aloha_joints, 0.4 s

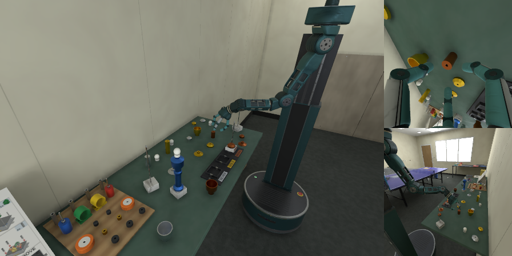R joints 58 14 75 -45 -48 -95, 312 -470 89, 27 -37 -89, 45 86 -22, 67, tips 0 -42 153, 36 21 152, -36 21 152. Torso joints 805. Base. Camera 1383 0 697, -75 -47 -47, -54 84 1
[1.012, 0.253, 1.302, -0.778, -0.829, -1.666, 0.45, 0.000, -0.042, 0.153, 0.036, 0.021, 0.152, -0.036, 0.021, 0.152, 0.805, 0.000, 0.000, 0.000]

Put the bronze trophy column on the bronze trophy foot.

[1.005, 0.289, 1.182, -0.886, -0.809, -1.509, 0.45, 0.000, -0.043, 0.153, 0.035, 0.020, 0.152, -0.036, 0.021, 0.152, 0.805, 0.000, 0.000, -0.001]
